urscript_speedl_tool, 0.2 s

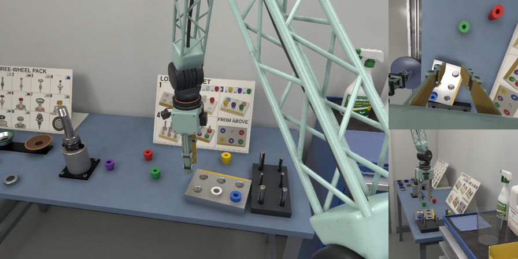R -28 709 829, 2 100 -1, 17 1 99, 52. Base. Camera 816, -1 56 83, 100 2 0

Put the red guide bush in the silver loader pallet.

speedl(in_tool([0.202, 0.124, 0.010, 0.00, 0.00, 0.00]), a=5)
rq_move(180)
set_base([0.000, 0.000, 0.00])
